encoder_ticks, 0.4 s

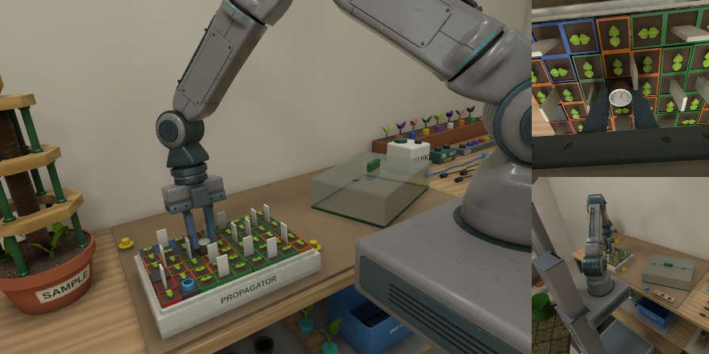R joints -37 47 6 94 2 46 40, 439 362 870, -16 0 -99, 0 -100 0, 26. Torso joints 558. Camera -148 527 1206, 83 -45 -34, -50 -86 -7
1629,2584,2116,3122,2074,2571,2499,26,558

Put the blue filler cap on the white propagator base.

1629,2581,2116,3123,2074,2573,2499,41,558
